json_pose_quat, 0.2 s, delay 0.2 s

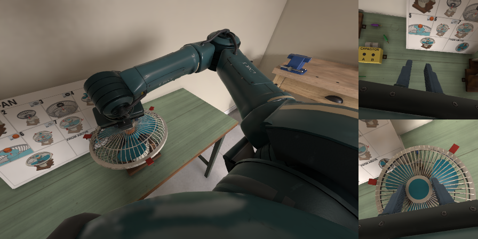R 440 -96 219, 57 -11 -81, -18 -98 0, 57. L 484 296 267, 54 -8 -84, -14 -99 0, 27. Base. Head -38 43. Camera 94 -51 506, 57 -45 -69, -62 -78 0
{"right": {"position": [0.440, -0.096, 0.219], "rotation": [0.029, 0.948, -0.084, 0.305], "gripper": 0.057}, "left": {"position": [0.484, 0.296, 0.267], "rotation": [0.020, 0.956, -0.069, 0.285], "gripper": 0.027}, "base": [0.000, 0.000, 0.000], "head": [-0.672, 0.758]}

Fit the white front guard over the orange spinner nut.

{"right": {"position": [0.440, -0.095, 0.223], "rotation": [0.030, 0.950, -0.070, 0.302], "gripper": 0.068}, "left": {"position": [0.484, 0.290, 0.266], "rotation": [0.023, 0.955, -0.077, 0.284], "gripper": 0.024}, "head": [-0.669, 0.756]}
